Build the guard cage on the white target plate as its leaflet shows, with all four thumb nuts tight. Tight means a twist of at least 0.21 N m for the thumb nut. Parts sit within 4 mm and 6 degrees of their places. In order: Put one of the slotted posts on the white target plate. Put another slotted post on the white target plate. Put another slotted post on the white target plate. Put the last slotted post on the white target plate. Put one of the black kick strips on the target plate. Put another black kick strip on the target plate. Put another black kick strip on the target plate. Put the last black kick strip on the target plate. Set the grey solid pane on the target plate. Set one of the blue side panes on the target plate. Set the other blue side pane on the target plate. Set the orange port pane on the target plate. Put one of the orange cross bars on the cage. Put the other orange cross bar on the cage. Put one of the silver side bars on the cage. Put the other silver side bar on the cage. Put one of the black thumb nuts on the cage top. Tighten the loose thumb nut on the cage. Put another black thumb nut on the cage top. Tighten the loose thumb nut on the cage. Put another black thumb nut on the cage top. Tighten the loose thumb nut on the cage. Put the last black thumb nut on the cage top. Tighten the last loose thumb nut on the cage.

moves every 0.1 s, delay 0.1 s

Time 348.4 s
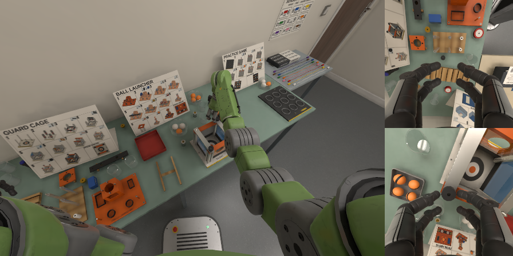C554 R533667386500600500452500413031t518476646i518523646m482523646r482477646e542610309 L344639269500600500551500414031t518523646i518477647m482477647r482523646e414602249

R501500490500443500500
R503499490500443500500
R504499491500443500500
R506500492500443500500
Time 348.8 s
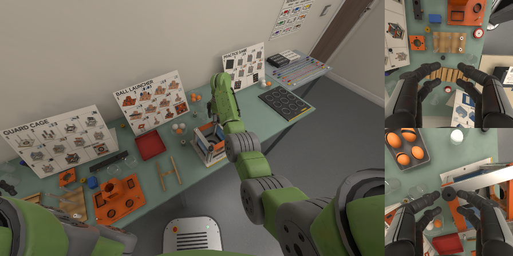C554 R533667382501600500535500406031t518476646i518523646m482523646r482477646e542611305 L344639269500600500551500414031t518523646i518477647m482477647r482523646e414602249

R508500493500443500500
R509499494500443500500
R509499496500443500500
R510499498499443500500
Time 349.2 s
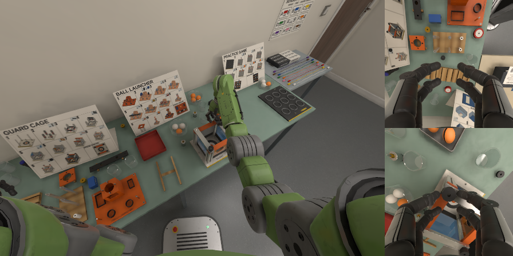C554 R535667380500600501594500465031t518476646i518523646m482523646r482477646e544610302 L344639269500600500551500414031t518523646i518477647m482477647r482523646e414602249

R510499500500443500500
R509500501500447500500
R506500501500467500500
R503499500500488500500
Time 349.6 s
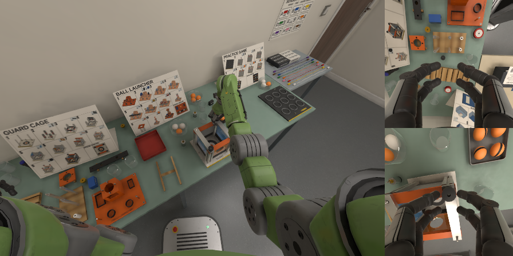C554 R539667380500600500589500546031t518476646i518523646m482523646r482477646e545607302 L344639269500600500551500414031t518523646i518477647m482477647r482523646e414602249

hold
hold
R501499499500501500500t500502500i500498500m500499500r500502500
R501499499500502500500t500507500i500496500m500496500r500505500
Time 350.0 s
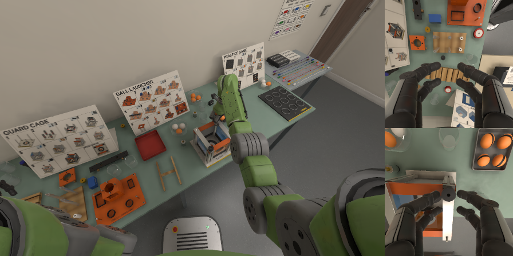C554 R539667380500600500583500556031t518476646i518523646m482523646r482477646e545606303 L344639269500600500551500414031t518523646i518477647m482477647r482523646e414602249

R501499499500503500500t500504500
R500499498500504500500t500504500i500496500r500505500
R500500498500508500500t500498500i500501500m500496501r500505500
R499500498500513500500
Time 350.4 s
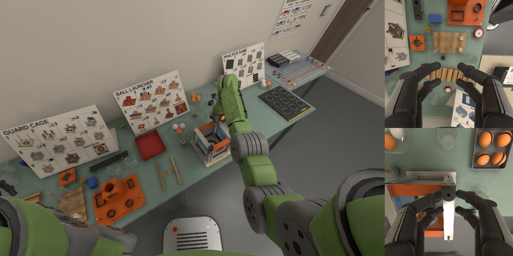C554 R539667380500600500585500552025t518480647i518521647m482520646r482482646e545606303 L344639269500600500551500414031t518523646i518477647m482477647r482523646e414602249

R498499498500523500500m500496500
R496499497501534500500t500506499i500492498m500494498r500506498
R494500498501544500500t500517494i500478492m500481491r500519491
R492500499500551501500t500504500i500497500m500499500r500499500
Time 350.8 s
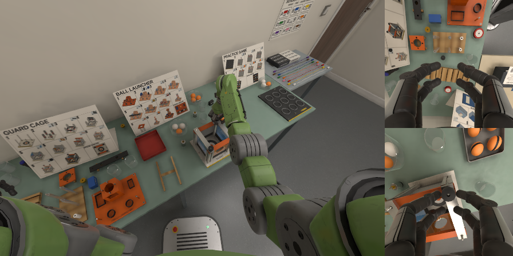C554 R538667379500600501598499520025t518479646i518520646m482515646r482486646e545608302 L344639269500600500551500414031t518523646i518477647m482477647r482523646e414602249

R492499500500554501500t501506498i500490497m500494498r500506498
R493500502500555500500t501514494i500478491m500486494r500513494
R494500504500555500500t500519491i500471486m500478488r500522488
R495499505500555500500t500517492i500474488m500484491r500516491
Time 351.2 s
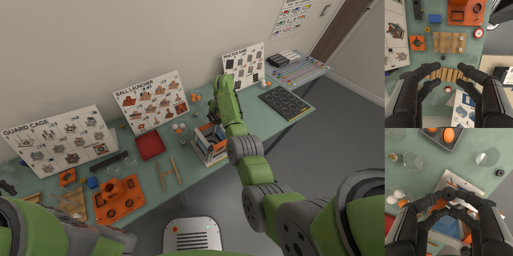C554 R534667380500600500583500444021t519482646i518519646m482507643r482494643e543611303 L344639269500600500551500414031t518523646i518477647m482477647r482523646e413602249

R496499506500555500500t500516493i500475489m500484492r500516492
R498499507501555500500t500515494i500476490m500486493r500514493
R500499508501556500500i500477491m500486494
R502499508500556500500t500514495m500487494r500513494
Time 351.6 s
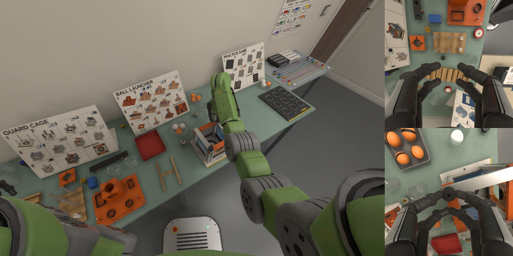C554 R532667383501600500515500401020t518482646i518519646m482506643r482495643e542611307 L344639269500600500551500414031t518523646i518477647m482477647r482523646e413602249

R503499507500555500500i500478491
R505499506501555500500i500479492m500488494
R506499506501555500500t500513495r500512495
R508499505501555500500i500481493m500489495r500511495
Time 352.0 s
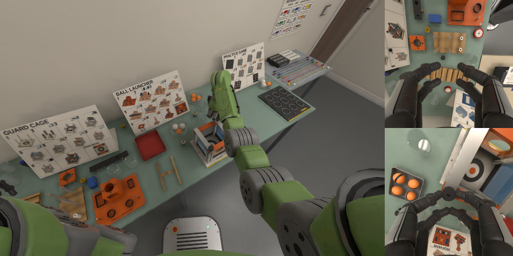C554 R533667387501600499437500423020t519482646i518518646m482506643r482495643e542611310 L344639269500600500551500414031t518523646i518477647m482477647r482523646e414602249

R509499503500555500500t500512495m500490495r500510495
R509499501500555500500i501482494m500491496
R509499499501555500500t500512496i501483494r500509496
R509499498501555500500i501483494
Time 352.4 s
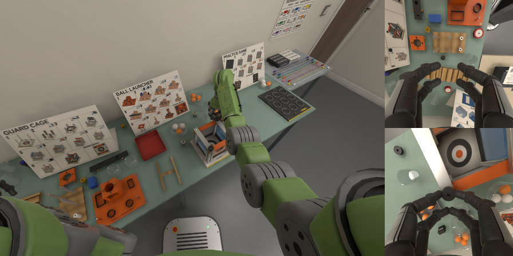C554 R537667388500600499400500494021t519481646i518518646m482506643r482495643e544611312 L344639269500600500551500414031t518523646i518477647m482477647r482523646e413602249

R509500496500556500500i501484494m500491496
R509500494500556500500t500512495i501485494m500492496r500508496
R507500493500555500500t500512496i501486495
R506500491500555500500i501486495m500493497r500507497
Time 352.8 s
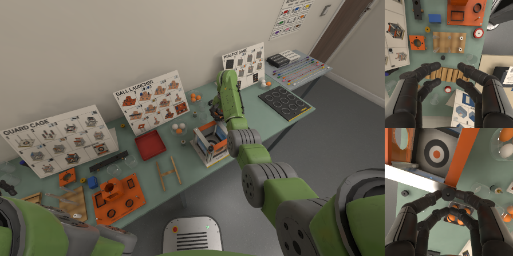C554 R540667387500600499422500563021t519481647i518518646m482506644r482495644e545614311 L344639269500600500551500414031t518523646i518477647m482477647r482523646e413602249

R504500491500555500500t500511496i501486495
R502500490500555500500i501486495
R500500490500555500500i501486495
R499500491500552500500i501486495r500506497
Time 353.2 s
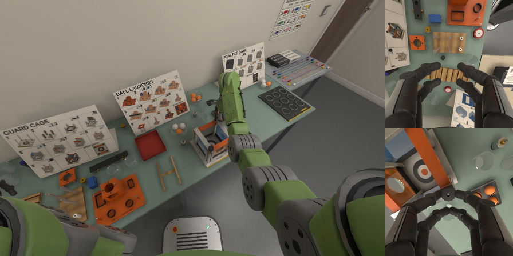C554 R541667384500600500504500600021t518481647i518518646m482507644r482495644e546618308 L344639269500600500551500414031t518523646i518477647m482477647r482523646e413602249

R499500494500532500500i501487495m500494497
R500500497500511500500i501487495
Ri501486495
Ri501485495m500493497r500507497
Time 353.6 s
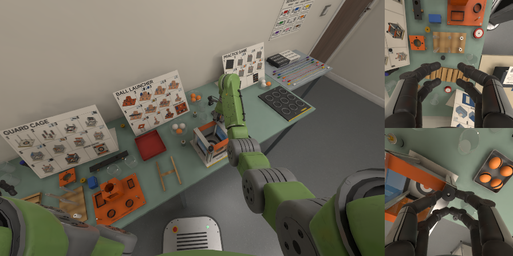C554 R541667381500600500551500586021t518481646i518518646m482507644r482495644e546620306 L344639269500600500551500414031t518523646i518477647m482477647r482523646e414602249

Rt500508498i501489497m500495498r500505498
R501499500500498500500t500503499i500496499m500498499r500502499
R501499500500495500500t500499500i500501500m500501500r500499500
R502500501500487500500t500499500i500501500m500501500r500499500
R502500503500476500500t500498500i500502500m500502500r500498500
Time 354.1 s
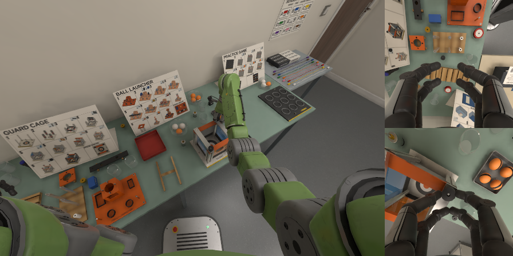C554 R541667382500600500548500588023t518480647i518519647m482507644r482494644e546620306 L344639269500600500551500414031t518523646i518477647m482477647r482523646e414602249

R503499505500462500500t500498500i500502500m500502500r500498500
R502499506500451500500t500495500i500505500m500507501r500492501
R501499507500446501500m500512502r500487502
R499499507500445501500i500502500m500512502r500487502
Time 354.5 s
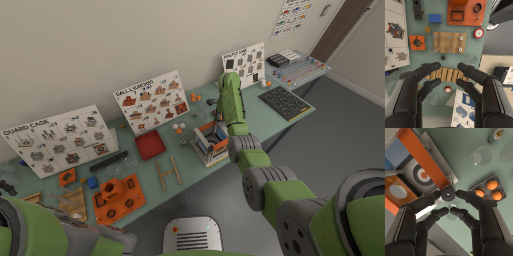C554 R541667384500600500497500600029t518477647i518522647m482510644r482491644e546617308 L344639269500600500551500414031t518523646i518477647m482477647r482523646e414602249

R497499506501445500500t500501500
R495499506501445500500i500499500m500505501r500495501
R494499504500445500500
R493499502500445500500
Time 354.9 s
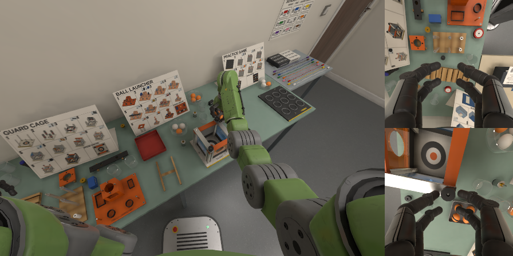C554 R540667387500600500424500565033t518476647i518524647m482522646r482478646e545613311 L344639269500600500551500414031t518523646i518477647m482477647r482523646e413602249

R493499501500445500500r500499500
R493499499500444500500
R493499497500444500500
R493499495500445501500
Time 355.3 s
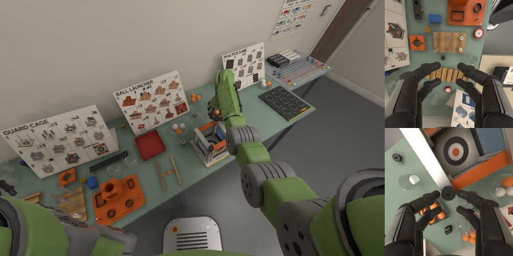C554 R536667388500600499401500487031t518476647i518524647m482523647r482477646e543611312 L344639269500600500551500414031t518523646i518477647m482477647r482523646e414602248

R494500494500445501500
R495500493500445500500
R496500491500445500500
R498499490500444500500
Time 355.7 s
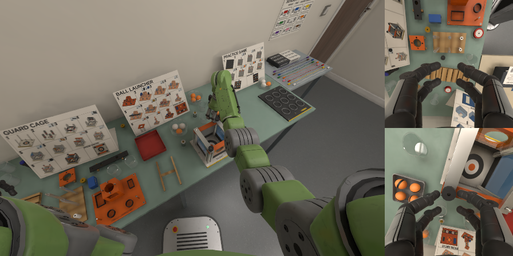C554 R533667386500600500443500418031t518476647i518524647m482523647r482477646e542611310 L344639269500600500551500414031t518523646i518477647m482477647r482523646e414602249

R500499490500445500500
R502499490500445500500
R503500491500445500500
R505500491500445500500
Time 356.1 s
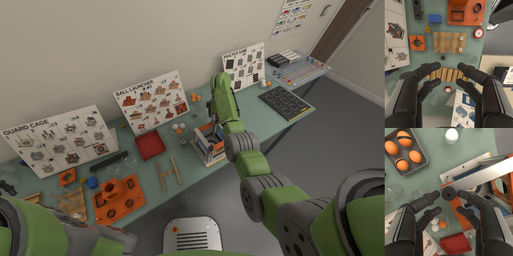C554 R532667383501600500523500403031t518476647i518524647m482523647r482477646e542612306 L344639269500600500551500414031t518523646i518477647m482477647r482523646e414602249

R507499492500445500500
R508499494500448500500
R506499496500467500500
R503500498
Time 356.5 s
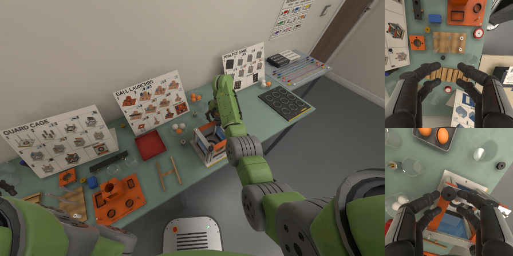C554 R535667380500600501586500450031t518476647i518524647m482523647r482477646e543612303 L344639269500600500551500414031t518523646i518477647m482477647r482523646e414602249

hold
hold
Rt500503500i500497500m500497500r500502500
R501499499500501500500t500509500i500492500m500492500r500508500
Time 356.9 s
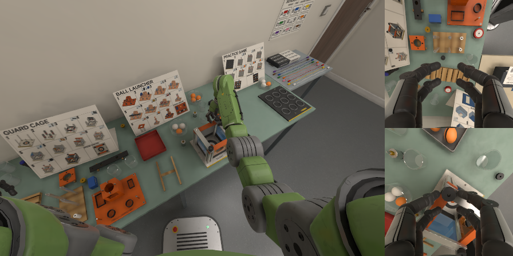C554 R535667380500600501591500459031t518476647i518524647m482523647r482477646e543611303 L344639269500600500551500414031t518523646i518477647m482477647r482523646e414602249

R501499499500503500500t500512500i500488500m500488500r500512500
R500499499500505500500t500503499i500495499m500495499r500504499
R500499499500508500500t500511495i500483493m500486494r500514494
R499500500500513500500t500520489i500471484m500477486r500523487
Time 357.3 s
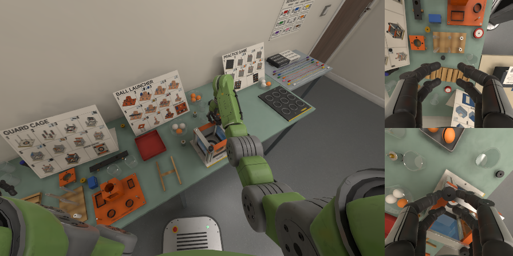C554 R535667380501600501589500455022t518482648i518520648m482514647r482485646e543611303 L344639269500600500551500414031t518523646i518477647m482477647r482523646e414602249

R498499501500523501500t500524488i500467482m500474485r500526485
R497499502500533501500t500526488i500464481m500478488r500522488
R496499504500545500500m500479489r500521489
R496499506500554499500
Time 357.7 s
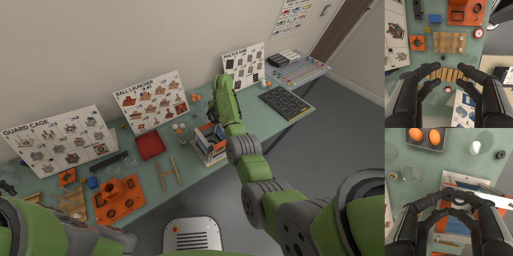C554 R534668380500600500570500428019t518483646i518518646m482505641r482494641e543612304 L344639269500600500551500414031t518523646i518477647m482477647r482523646e414602248

R498499507500557500500m500479488r500521488
R500499508501557500500
R502499508501558500500
R503498507501558500500
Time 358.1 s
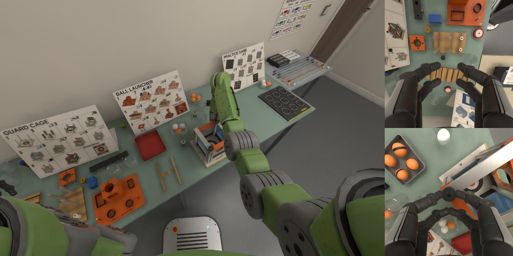C554 R532668385501600500483500402019t518483646i518518646m482505642r482495642e542612308 L344639269500600500551500414031t518523646i518477647m482477647r482523646e414602249

R505499507500558500500
R507499506500558500500
R508498504501558500500
R509498502501557500500
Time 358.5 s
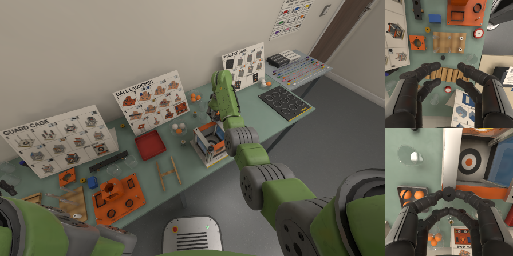C554 R535668388500600499413500450019t518483646i518518646m482505642r482495642e542611311 L344639269500600500551500414031t518523646i518477647m482477647r482523646e413602249

R510499501500558500500
R510499499500558500500
R509499497500558500500
R508499495501556500500
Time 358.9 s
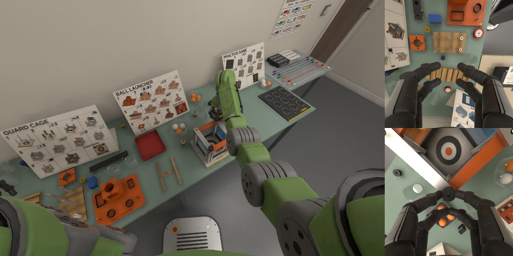C554 R538668388500600499403500524019t518483647i518518646m482505642r482495642e544612312 L344639269500600500551500414031t518523646i518477647m482477647r482523646e413602249

R507498495501546500500
R505499496500535500500
R504499496500530500500
R503499496500529500500
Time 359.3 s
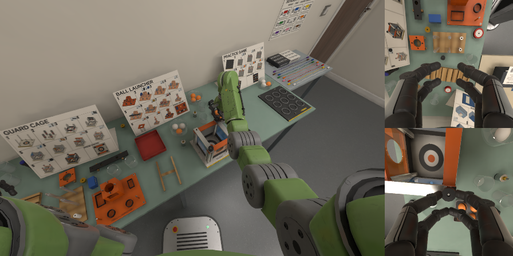C554 R540668386500600500440500580019t518482647i518518646m482505642r482495642e545615310 L344639269500600500551500414031t518523646i518477647m482477647r482523646e413602249

R503499496500529500500
R503499495500530500500
R502499495501530500500
R502499495501528500500
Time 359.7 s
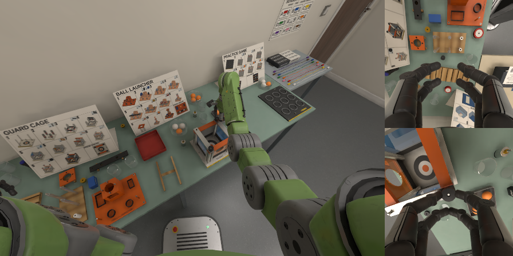C554 R541668385500600499479500598019t517482647i518518646m482505642r482495642e546617309 L344639269500600500551500414031t518523646i518477647m482477647r482523646e414602249

R501499497500518501500
hold
hold
Rt502526487i499465481
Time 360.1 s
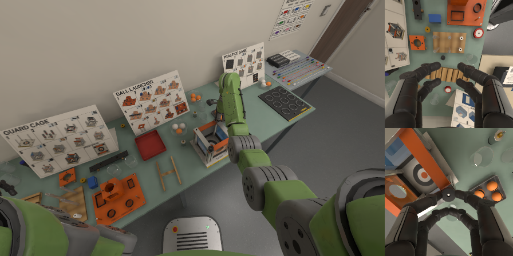C554 R541668384499600500505500600020t517482647i518518646m482505642r482495642e546618308 L344639269500600500551500414031t518523646i518477647m482477647r482523646e414602249

Ri499465481
Ri498465481
Ri498465481
Ri498465481
Ri498465481
Rt502520491i498473487m500484491r500516491
R502498499t501507498i499490497m500494498r500506498
Rt500499500i500501500m500501500r500499500
Rt500499500i500501500m500501500r500499500
R501498499t500499500i500502500m500501500r500499500
Rt500499500i500502500m500502500r500498500
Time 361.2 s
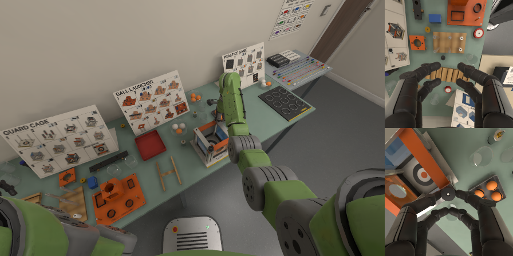C554 R542667384499600500505500600024t517479647i518520647m482507643r482492643e546618307 L344639269500600500551500414031t518523646i518477647m482477647r482523646e414602249

R501498499t500495500i500505500m500508501r500492501
R501491499t501494499i500505500m500513502r500488502
R502484498500498500500t502496499i500503500m500513503r500488503
R506481497500490500500t501500500m500510503r500491503
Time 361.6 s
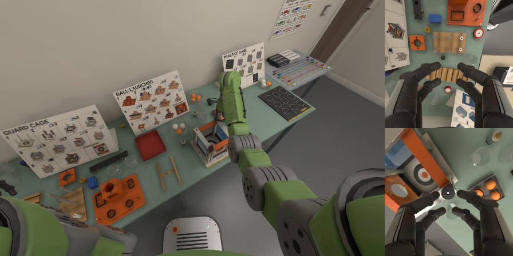C554 R541665384499600500505500600034t517474647i518524647m482516644r482484644e546618308 L344639269500600500551500414031t518523646i518477647m482477647r482523646e414602249

R512482495500481500500t501502500m500506502r500494502
R520490492500470500500
R526499490500461500500m500502500r500498500
R528504490499456500500
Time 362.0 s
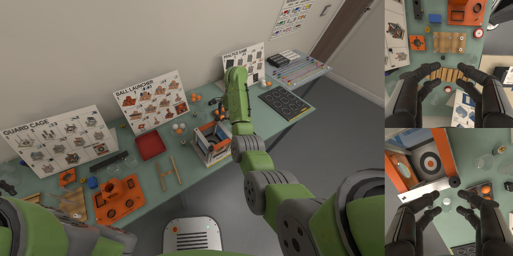C554 R548659381499600500471499596033t518475647i518525647m482523647r482477647e549617307 L344639269500600500551500414031t518523646i518477647m482477647r482523646e414602249

R528504490500455499500
R528506490500454499500
R528507490500454500500
R528508490500454500500
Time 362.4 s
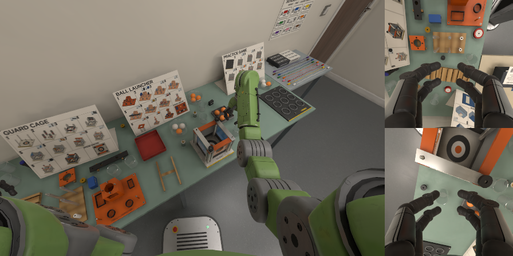C554 R559662378500600500417500555033t518475647i518525647m482524646r482476646e553618303 L344639269500600500551500414031t518523646i518477647m482477647r482523646e413602249

R528510490500454500500
R528517490500455500500
R527526490500455499500
R525539490500458499500e508508491
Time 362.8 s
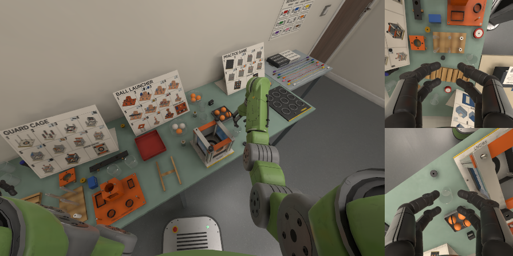C554 R571668374499600500400499490033t518475647i518525647m482524646r482476646e559619300 L344639269500600500551500414031t518523646i518477647m482477647r482523646e413602249

R523546491500463500500
R515539494500475500500
R508526496501488500500
R503512499
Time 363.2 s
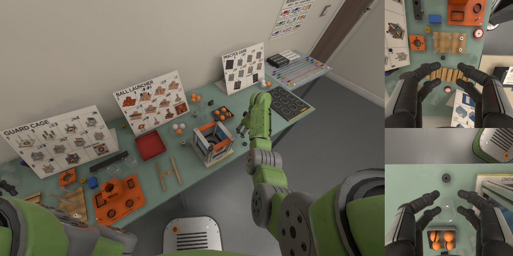C554 R579686371499600499416499446033t518475647i518525647m482524646r482476646e562623297 L344639269500600500551500414031t518523646i518477647m482477647r482523646e413602249

R501503499501499499500
R500499499
hold
R501499498
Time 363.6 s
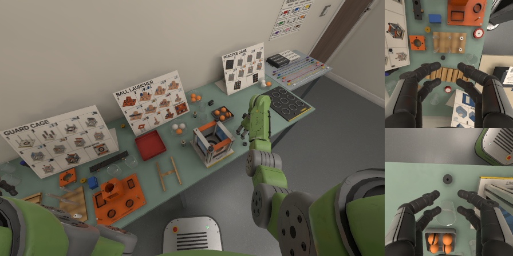C554 R579688371500600500417500445033t518475647i518525647m482524646r482476646e562625296 L344639269500600500551500414031t518523646i518477647m482477647r482523646e413602249

R506497494
R509498490
R507510491500500501500
R504524496
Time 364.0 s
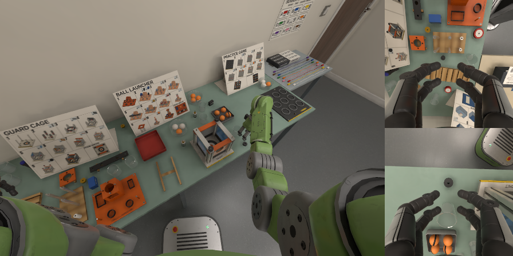C554 R582688368500600500417500445033t518475647i518525647m482524646r482476646e562625294 L344639269500600500551500414031t518523646i518477647m482477647r482523646e413602249

R502535498
R500538499
R500530499
R500518499
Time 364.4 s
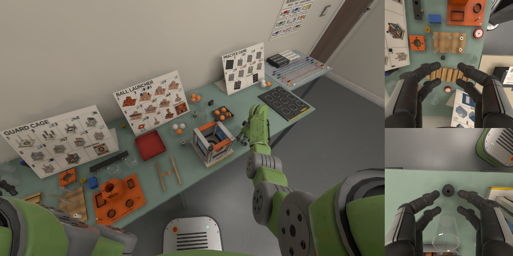C554 R582703368500600499417499444033t518475647i518525647m482524646r482476646e563627294 L344639270500600500551500414031t518523646i518477647m482477647r482523646e413602249

R500507499
hold
hold
R501500499
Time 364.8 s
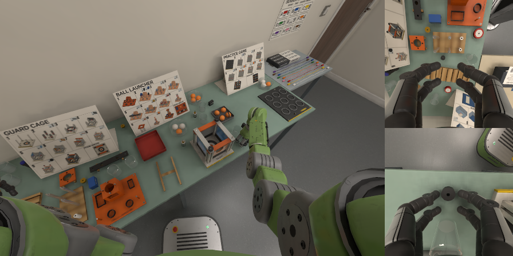C554 R582706368500600500417500445033t518475647i518525647m482524646r482476646e563628295 L344639269500600500551500414031t518523646i518477647m482477647r482523646e413602249

Rt500503500i500497500m500498500r500502500
Rt500505500i500494500m500492500r500505500
R501500499t500505500m500495500
R500500499t500505500i500494500m500495500r500505500
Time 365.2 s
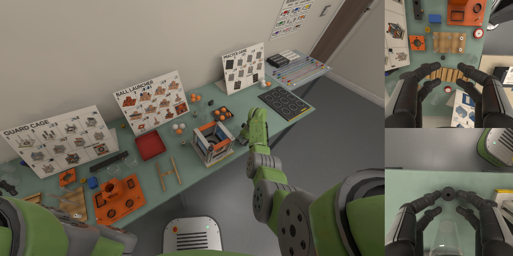C554 R582706368500600500417500445026t518479647i518521647m482520647r482479646e563628295 L344639269500600500551500414031t518523646i518477647m482477647r482523646e413602249

R500500499t500501500i500499500m500495500r500505500
Rr500505500
Rt500506498i500490497m500494498r500506498
Rt500516494i500478491m500483492r500517492
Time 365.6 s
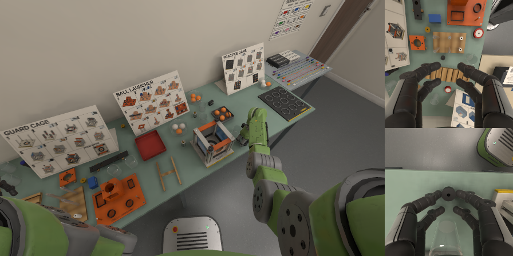C554 R582706368500600500417500445025t518480647i518521647m482516647r482484647e563628295 L344639269500600500551500414031t518523646i518477647m482477647r482523646e413602249

R501498499t500523490i500468484m500474486r500526486
R501491499t500521491i500470486m500480490r500520490
R501480499i500471487m500486493r500514493
R500464498500498500500t500519492i500473488m500488494r500512494
